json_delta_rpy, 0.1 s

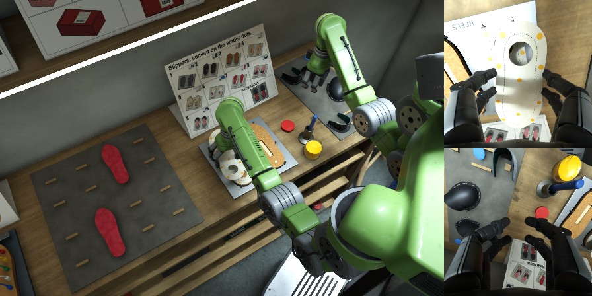R 441 -399 183, 0 0 -100, 0 100 0, 24, tips 18 -20 147, 18 20 146, -18 20 147, -18 -20 147. L 539 -20 71, 0 0 -100, 56 83 0, 73, tips 19 47 147, 18 -42 147, -18 -46 146, -18 51 147. Base. Camera 134 539 1192, 34 -43 -84, -79 -61 0

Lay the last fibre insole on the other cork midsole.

{"left": {"grip": 0.46}, "base": {"forward": -9.4, "left": -26.3, "turn_left": 1.3}}
